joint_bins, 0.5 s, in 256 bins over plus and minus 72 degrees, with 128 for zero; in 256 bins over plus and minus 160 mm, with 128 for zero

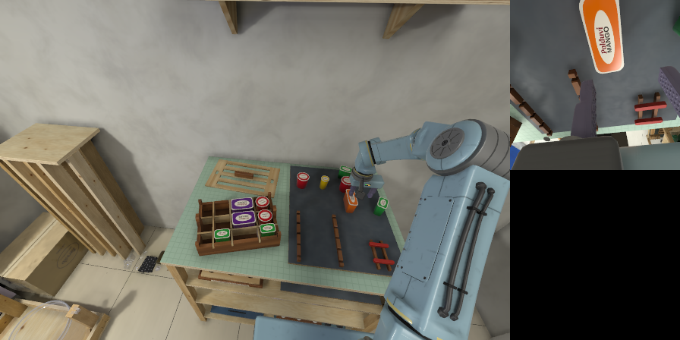R joints 26 47 26 92 -40 54 -5, 614 -98 118, 0 1 -100, 0 -100 -1, 58. Torso joints 546. Camera 22 196 739, 73 10 -68, 13 -99 0

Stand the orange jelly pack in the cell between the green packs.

123 136 125 120 126 127 129 165 128
